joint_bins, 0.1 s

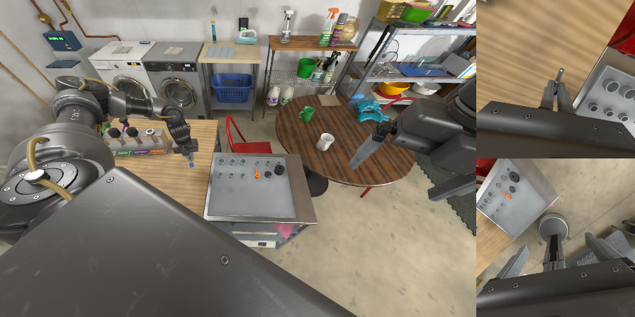R joints 157 15 -125 126 -40 45 -159, 367 -124 1358, 0 0 -100, 0 -100 0, 110. L joints 78 66 -110 98 -59 -11 -22, 423 498 938, 3 2 -100, 61 -79 0, 9. Torso joints 904. Base. Head 30 53. Camera 115 37 1592, 52 30 -80, 50 -87 0

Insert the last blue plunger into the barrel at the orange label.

128 128 128 128 128 128 128 255 126 131 128 138 134 109 131 14 128 128 128 128 128 128
